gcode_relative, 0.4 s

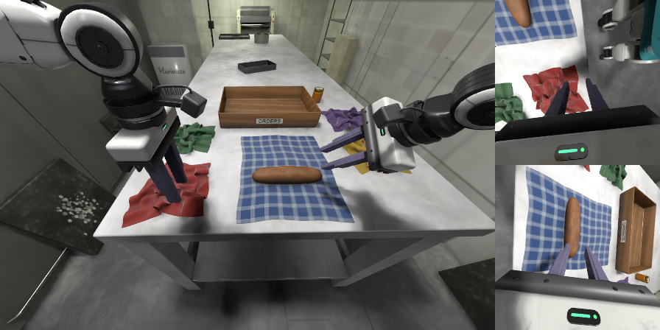R 472 -209 135, 47 33 -82, 88 -7 48, 37. L 373 153 137, 0 1 -100, -100 0 0, 42. Base. Head 0 45. Camera 152 0 428, 71 0 -71, 0 -100 0

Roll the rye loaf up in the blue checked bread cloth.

T1 G91 G1 X-28.7 Y-26.1 Z-23.2 A-8.5 B10.7 C-1.1 S37.0
T2 G91 G1 X2.6 Y-47.8 Z-23.2 A-0.1 B0.1 C0.5 S41.7
